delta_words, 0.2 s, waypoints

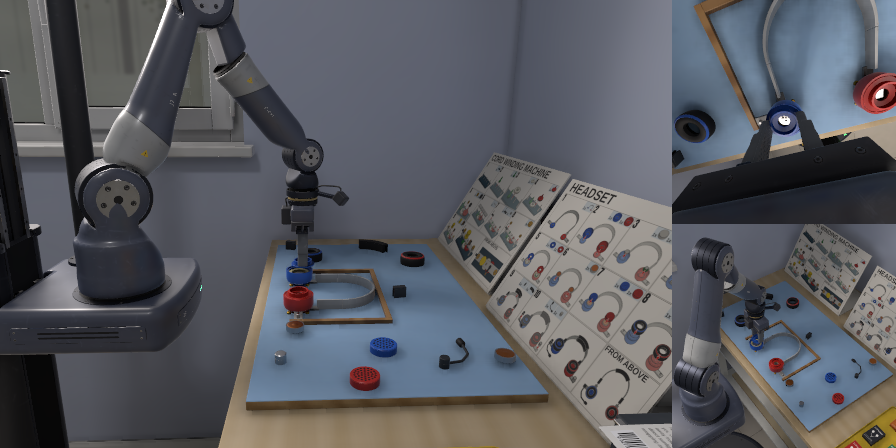R -69 335 1001, -1 100 0, 5 0 -100, 37. Base. Camera 409, 0 25 97, 100 -1 0

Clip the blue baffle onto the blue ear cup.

R left 7 down 6 near 1 tipaway 0 close 11 B500500500
